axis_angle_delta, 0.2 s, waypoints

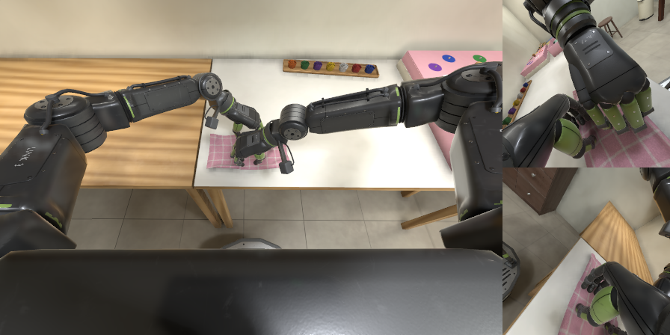R 400 7 15, 11 0 -99, 1 100 0, 28, tips 15 25 124, 21 67 125, 4 68 125, -12 69 122, -27 70 110. L 488 9 15, -5 0 -100, 0 100 0, 26, tips 15 -27 124, 21 -69 125, 4 -68 124, -13 -66 122, -28 -68 109. Base. Head 0 62. Camera 86 0 568, 47 0 -88, 0 -100 0

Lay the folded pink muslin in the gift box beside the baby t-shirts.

right position: 0.0 -0.1 -0.4; rotation: 0.29 0.91 -0.30 0.6; thumb: 0.0 0.0 0.0; index: 0.1 0.3 0.0; middle: 0.0 0.0 0.0; ring: 0.0 0.0 0.0; little: 0.0 0.0 0.0
left position: -0.1 0.1 -0.5; rotation: 0.56 0.83 -0.03 0.3; gripper: 1.5; thumb: 0.1 -0.7 -0.1; index: 0.0 0.4 0.0; middle: 0.0 0.3 0.0; ring: 0.0 0.3 0.0; little: 0.1 0.3 0.0
base: 0.1 0.0 0.0
